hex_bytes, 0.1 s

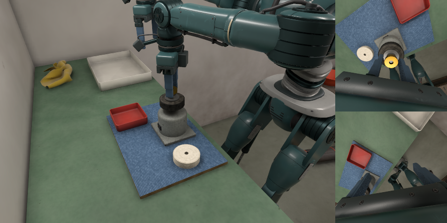R -73 243 821, 1 100 0, 33 -1 94, 110. L 3 319 588, 1 100 1, 27 -1 96, 41. Base. Camera 489, -2 56 83, 100 3 0

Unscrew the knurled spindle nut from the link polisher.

800800800800800800000800800800800800800A18800800800
